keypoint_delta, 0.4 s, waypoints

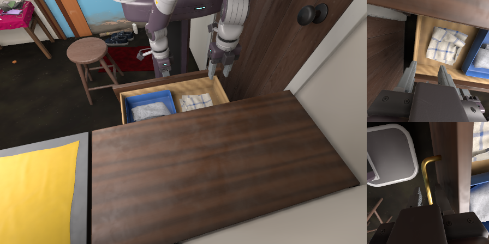R -68 597 590, 12 99 -13, 25 -15 -96, 32. L 141 466 491, 0 100 0, -97 0 -25, 50. Base. Camera 643, 1 86 51, 100 -2 0

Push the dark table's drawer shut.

R500500500504498485496502515 L500501500499499500499500500 B500500500
